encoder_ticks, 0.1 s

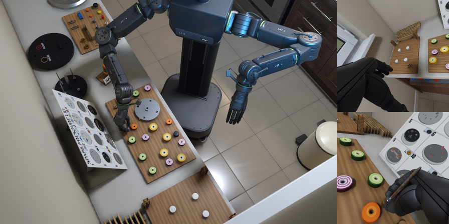R joints 55 45 -75 91 37 -49 75, 597 -180 40, 5 29 -95, 98 -18 0, 9, tips 12 27 105, 20 48 106, 6 49 106, -9 34 55, -18 33 50. L joints 138 70 -125 123 79 -67 54, 482 279 316, 0 0 -100, -100 0 0, 81, tips 13 10 103, 18 -89 104, 3 -90 105, -11 -90 102, -24 -88 86. Torso joints 737. Base. Camera 1185 221 1515, -45 -14 -88, -34 94 2
2673,2564,1195,3088,2465,1496,2896,9,12,27,105,20,48,106,6,49,106,-9,34,55,-18,33,50,3618,2842,621,3447,2947,1285,2665,81,13,10,103,18,-89,104,3,-90,105,-11,-90,102,-24,-88,86,737,0,0,2048

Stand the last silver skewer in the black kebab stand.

2675,2565,1196,3090,2468,1494,2895,0,14,41,100,18,38,103,5,44,103,-9,34,53,-18,33,48,3618,2841,621,3447,2947,1285,2666,81,13,10,103,18,-89,104,3,-90,105,-11,-90,102,-24,-88,86,737,0,0,2048
